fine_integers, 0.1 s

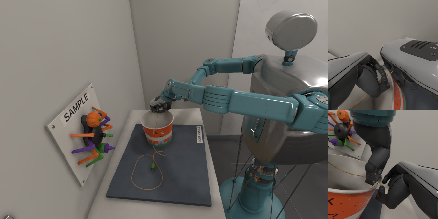R 631 -92 145, 44 37 -82, 89 -7 45, 3, tips 17 34 106, 18 61 108, 6 44 74. L 628 -66 150, -1 -12 -99, -100 8 0, 0, tips 18 -38 106, 19 -52 108, 7 -44 64. Base. Camera 461 717 686, 14 -83 -54, -99 -12 -7
63143,-9211,14469,20510,21068,9277,288,1750,3432,10625,1813,6051,10789,634,4388,7390,62754,-6645,14981,20665,-22389,1258,0,1763,-3831,10649,1948,-5180,10811,678,-4441,6445,0,0,0

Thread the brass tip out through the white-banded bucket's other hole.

63142,-9208,14469,20509,21069,9276,16,1749,3682,10625,1813,5701,10789,619,4416,7326,62747,-6648,14978,20662,-22390,1261,0,1799,-4141,10482,1983,-4813,10543,679,-4443,6434,-2,2,0
